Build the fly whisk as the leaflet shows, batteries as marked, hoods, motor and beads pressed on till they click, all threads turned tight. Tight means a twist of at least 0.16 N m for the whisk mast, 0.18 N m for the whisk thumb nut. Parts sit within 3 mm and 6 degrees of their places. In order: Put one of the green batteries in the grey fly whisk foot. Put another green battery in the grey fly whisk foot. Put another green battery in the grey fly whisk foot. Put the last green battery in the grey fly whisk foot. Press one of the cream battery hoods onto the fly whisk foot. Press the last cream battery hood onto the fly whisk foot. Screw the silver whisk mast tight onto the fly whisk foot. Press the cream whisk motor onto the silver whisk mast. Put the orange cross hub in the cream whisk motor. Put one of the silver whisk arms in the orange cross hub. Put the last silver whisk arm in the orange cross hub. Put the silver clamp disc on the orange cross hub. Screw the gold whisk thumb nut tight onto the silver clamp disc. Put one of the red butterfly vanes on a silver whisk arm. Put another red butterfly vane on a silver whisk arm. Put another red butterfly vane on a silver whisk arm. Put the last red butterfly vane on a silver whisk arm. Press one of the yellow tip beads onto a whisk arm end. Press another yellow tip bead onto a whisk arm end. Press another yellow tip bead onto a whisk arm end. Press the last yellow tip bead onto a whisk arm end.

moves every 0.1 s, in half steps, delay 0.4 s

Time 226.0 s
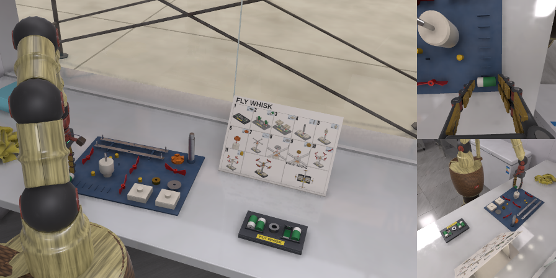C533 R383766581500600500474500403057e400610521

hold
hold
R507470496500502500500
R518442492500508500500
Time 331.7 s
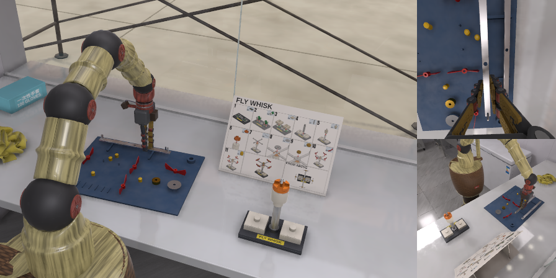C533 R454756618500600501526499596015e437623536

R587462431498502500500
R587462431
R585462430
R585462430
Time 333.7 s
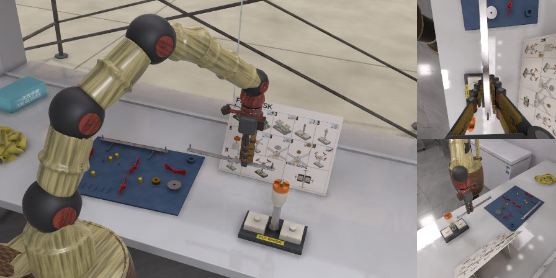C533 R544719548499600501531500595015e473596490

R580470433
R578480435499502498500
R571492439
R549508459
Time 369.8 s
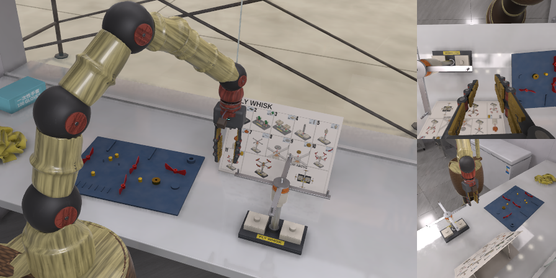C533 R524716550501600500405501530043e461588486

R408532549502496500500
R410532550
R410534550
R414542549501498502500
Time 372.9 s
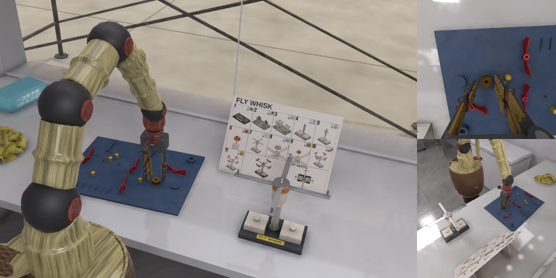C533 R465766584500600500403500526043e445612522

R500498498500500500480
hold
hold
hold
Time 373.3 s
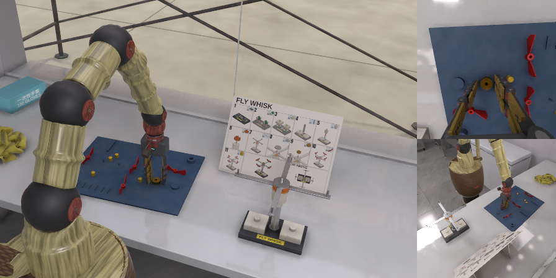C533 R465769584500600500403500526043e445614523

hold
R501496496
hold
hold
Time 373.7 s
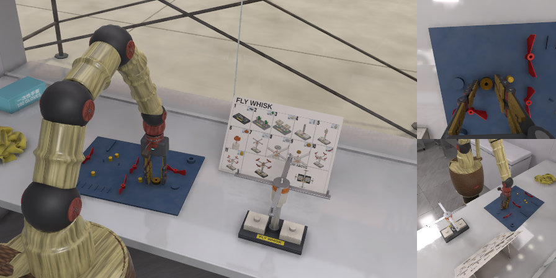C533 R465769584500600500403500526042e445615523

hold
R500496498500500500490
hold
hold
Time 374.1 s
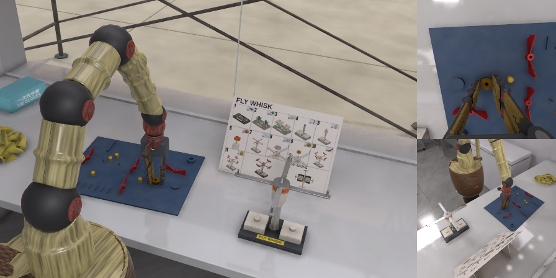C533 R465769584500600500403500526030e445614523

hold
hold
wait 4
R503466497
R505434495500498500500
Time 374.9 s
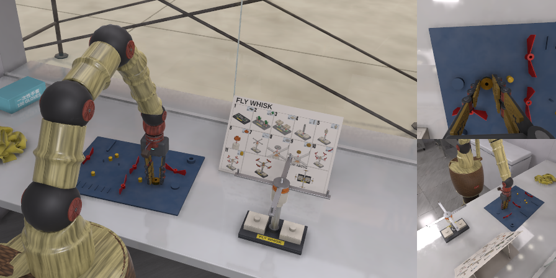C533 R465769584501600500403501526029e445614523

R512404493502494500500
R518394484500490502500
R534390478500482502500
R546396472498476500500
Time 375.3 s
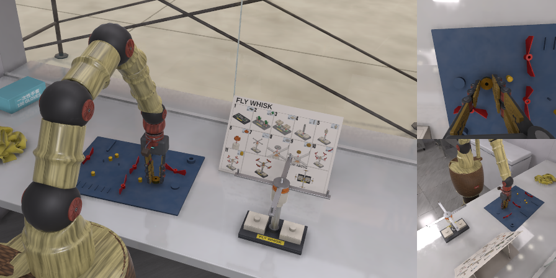C533 R465765584501600500403501525029e445613522

R560408463498468500500
R570418459498462500500
R575432456498460500500
R577446455498458500500
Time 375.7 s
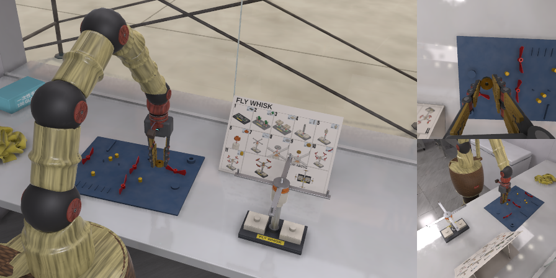C533 R470744580500600501401500516029e444600511

R577456453498458500500
R577464453500458500500
R577468455500458498500
R575468455500458498500
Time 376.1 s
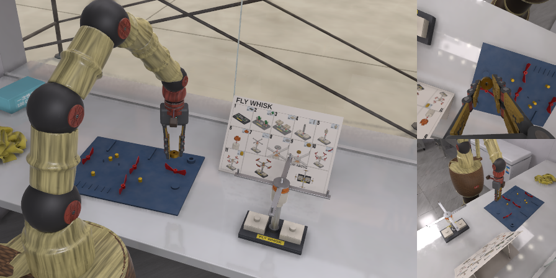C533 R484729572500600501401500489029e447592500

R575466455499458498500
R575466455499458498500
R575468455498458500500
R575468455500458500500
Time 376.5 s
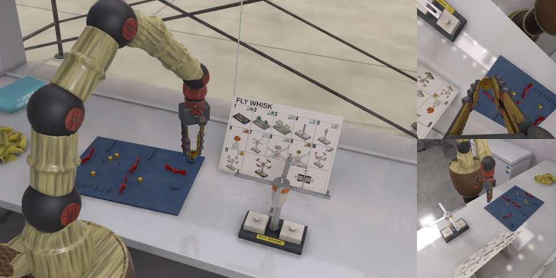C533 R500722563499600501409500459029e452589493

R575468455500458498500
R573468454500458498500
R573468456499458498500
R575466456499458498500
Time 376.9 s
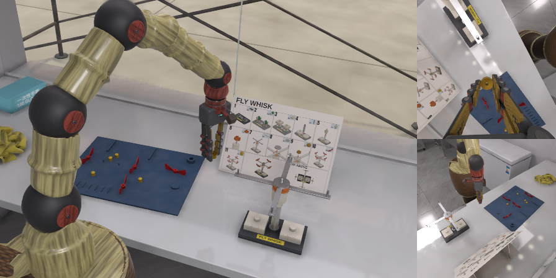C533 R516715554499600501425500433029e457587488

R573466456498458500500
R573468456500460500500
R573472456500460498500
R573472456500458498500
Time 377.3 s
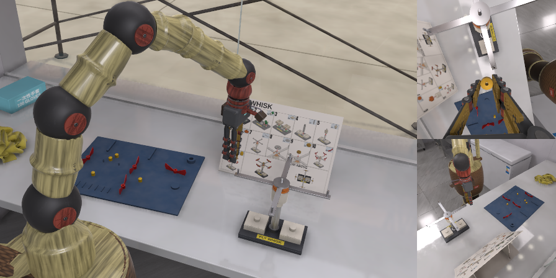C533 R533709545499600501449500414029e463587483

R571478456499458498500
R571488456499458498500
R568508457500460500500
R560524463500466500500
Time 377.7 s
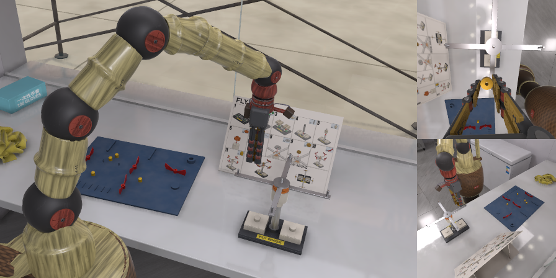C533 R549703536499600501477501403029e470589480

R539534475500478498500
R517532488499488498500
R501520496
R496508499
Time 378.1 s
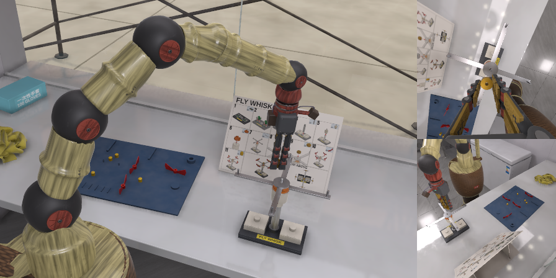C533 R564704527498600501507501400029e478592478

hold
hold
hold
hold
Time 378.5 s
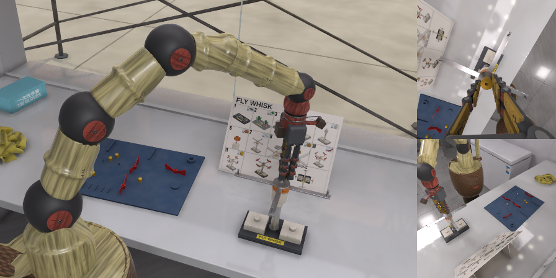C533 R569710524499600500515500401029e484597479

hold
R494496501
R492496500
hold
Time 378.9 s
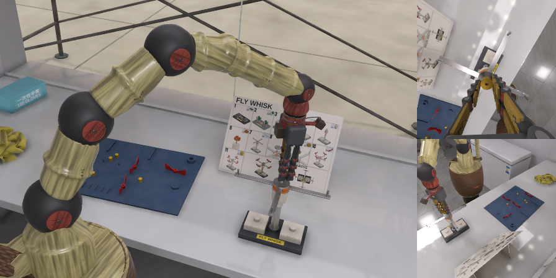C533 R568710524499600500515500401029e484597479

hold
hold
R498502500502500499500
R496510499
R497512497
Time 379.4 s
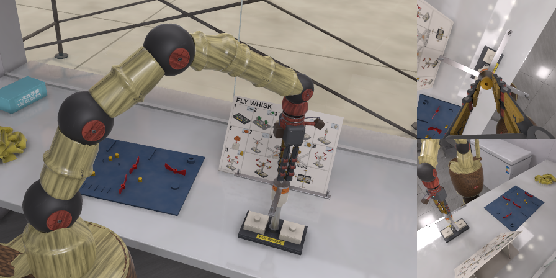C533 R568710524499600500515500401029e483596479

R497506497
hold
hold
hold
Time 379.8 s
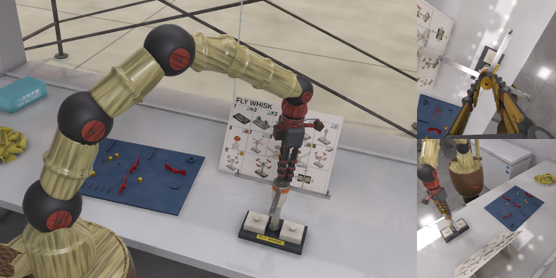C533 R568712524499600501515501401029e483597478

R498504500
R498510500500508500500
R498508500500548500500
R496500499500594500500
R497500497500618498500
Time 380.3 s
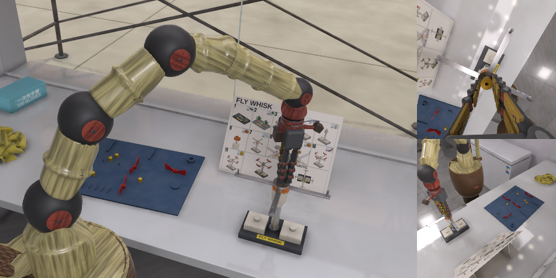C533 R568713524499600501515501401029e484597479

R499500498500622500500
R499500498500622500500
R499500498500622500500
R497500497500622500500
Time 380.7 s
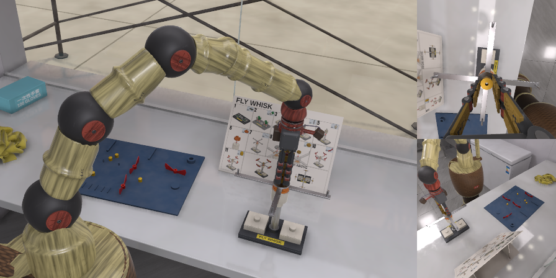C533 R568715524500600501470501405029e484598479

R497500497502622500500
R497500497502622500500
R497498497500622500500
R497498497500622500500
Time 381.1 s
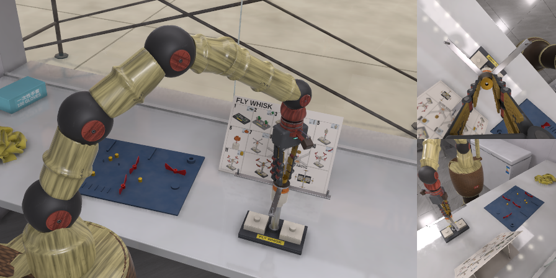C533 R568715524500600500407500462029e484597479

R497498497500622500500
R497498497500620500500
R495498497500620500500
R495498497500622500500
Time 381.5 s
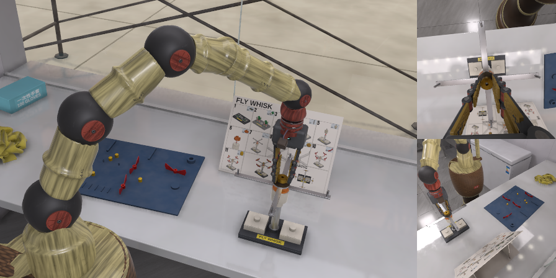C533 R568715524501600500412500548029e484597479

R495498497500622500500
R496498499500622500500
R496498499500622500500
R496498499502620500500
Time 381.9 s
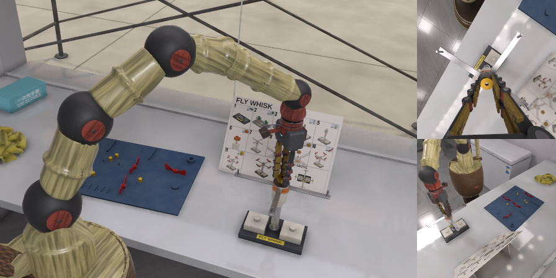C533 R568715524501600500481501598029e484597479

R496498499502620500500
R496498499500622500500
R496498499500622500500
R496496499500622500500
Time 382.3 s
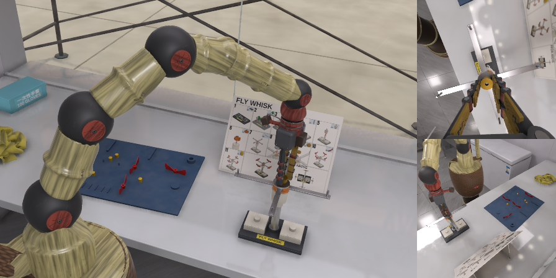C533 R568715524500600499564501577029e484598479

R496496499500622498500
R496496499500622498500
R496496499500612500500
R498496500500572500500
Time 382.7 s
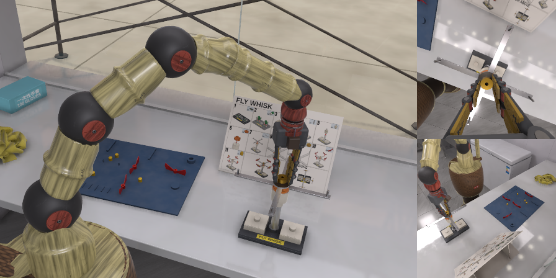C533 R568715524499600499600501500029e484598479

R498496500500528500500
hold
Re507498506
hold
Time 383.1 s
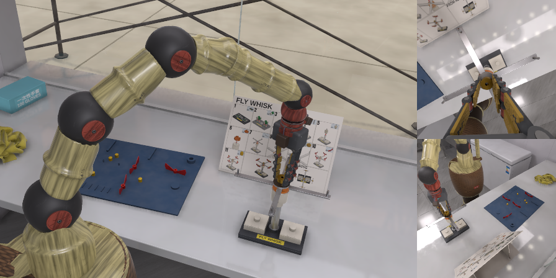C533 R568715524499600500568501426029e484598479

hold
R496496499500500500512
hold
hold
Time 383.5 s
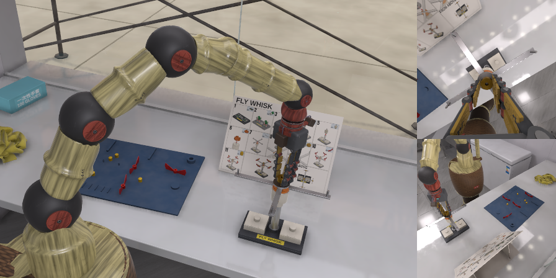C533 R568715524499600500564501423029e484598479

hold
hold
hold
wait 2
R499496498500492498500
